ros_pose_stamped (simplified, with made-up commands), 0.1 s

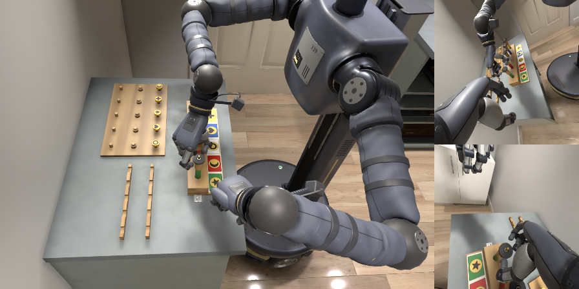R 456 183 116, -17 13 -98, 74 67 -4, 27, tips 16 18 107, 16 76 107, 6 43 73, -10 41 64, -22 39 58. L 414 390 204, 0 0 -100, -21 98 0, 31, tips 15 -24 124, 24 -70 125, 6 -70 125, -10 -40 66, -21 -39 60. Base. Camera 571 695 829, -19 -61 -77, -98 21 8
right_pose: {position: {x: 0.4562, y: 0.1829, z: 0.1158}, orientation: {x: -0.406, y: -0.908, z: -0.026, w: 0.102}}
right_gripper: {position: 0.0268}
right_thumb: {thumb_x: 0.0160, thumb_y: 0.0179, thumb_z: 0.1068}
right_index: {index_x: 0.0161, index_y: 0.0763, index_z: 0.1074}
right_middle: {middle_x: 0.0063, middle_y: 0.0432, middle_z: 0.0731}
right_ring: {ring_x: -0.0100, ring_y: 0.0410, ring_z: 0.0642}
right_little: {little_x: -0.0216, little_y: 0.0386, little_z: 0.0584}
left_pose: {position: {x: 0.4145, y: 0.3898, z: 0.2036}, orientation: {x: -0.105, y: 0.994, z: 0.001, w: 0.001}}
left_gripper: {position: 0.0307}
left_thumb: {thumb_x: 0.0149, thumb_y: -0.0239, thumb_z: 0.1245}
left_index: {index_x: 0.0241, index_y: -0.0695, index_z: 0.1254}
left_middle: {middle_x: 0.0061, middle_y: -0.0697, middle_z: 0.1251}
left_ring: {ring_x: -0.0097, ring_y: -0.0403, ring_z: 0.0658}
left_little: {little_x: -0.0214, little_y: -0.0386, little_z: 0.0597}
base: {forward: 0.0000, left: 0.0000, turn_left: 0.000}

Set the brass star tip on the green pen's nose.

right_pose: {position: {x: 0.4565, y: 0.1832, z: 0.1347}, orientation: {x: -0.406, y: -0.908, z: -0.026, w: 0.102}}
right_thumb: {thumb_x: 0.0158, thumb_y: 0.0180, thumb_z: 0.1064}
right_index: {index_x: 0.0162, index_y: 0.0765, index_z: 0.1078}
right_middle: {middle_x: 0.0063, middle_y: 0.0432, middle_z: 0.0737}
right_ring: {ring_x: -0.0100, ring_y: 0.0408, ring_z: 0.0649}
right_little: {little_x: -0.0214, little_y: 0.0387, little_z: 0.0589}
left_gripper: {position: 0.0302}
left_thumb: {thumb_x: 0.0155, thumb_y: -0.0238, thumb_z: 0.1240}
left_index: {index_x: 0.0241, index_y: -0.0693, index_z: 0.1254}
left_middle: {middle_x: 0.0061, middle_y: -0.0697, middle_z: 0.1250}
left_ring: {ring_x: -0.0098, ring_y: -0.0400, ring_z: 0.0652}
left_little: {little_x: -0.0207, little_y: -0.0394, little_z: 0.0588}
base: {forward: -0.0001, left: 0.0000, turn_left: 0.000}
